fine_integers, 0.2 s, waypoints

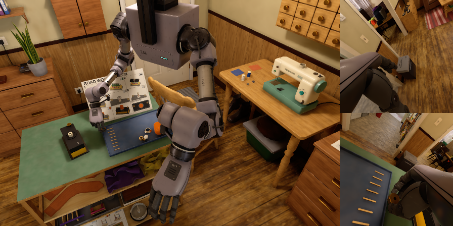R 278 -305 95, 0 2 -100, 70 71 1, 19, tips 15 30 124, 22 65 126, 5 63 125, -12 43 56, -28 40 50. L 592 425 470, 0 0 -100, -100 0 0, 96, tips 15 12 123, 26 -105 124, 5 -106 125, -16 -106 122, -40 -102 103. Base. Camera 840 642 1050, -61 -46 -65, -57 82 -5
27756,-30524,9453,-11867,-29024,-228,1913,1483,2996,12444,2207,6521,12590,500,6297,12538,-1176,4266,5570,-2780,4037,5041,59205,42453,46999,-22212,22207,18,9600,1502,1200,12308,2592,-10544,12443,500,-10621,12530,-1612,-10634,12168,-3973,-10203,10318,0,0,0

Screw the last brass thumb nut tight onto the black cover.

31406,-31462,10523,-9290,-29932,-399,420,1650,4457,12016,2113,5628,12317,500,5700,12295,-1161,4234,5597,-2760,4049,5028,59217,42448,47003,-22215,22215,-12,9600,1500,1196,12309,2592,-10542,12444,500,-10618,12530,-1612,-10634,12168,-3972,-10202,10319,-1,-8,-2
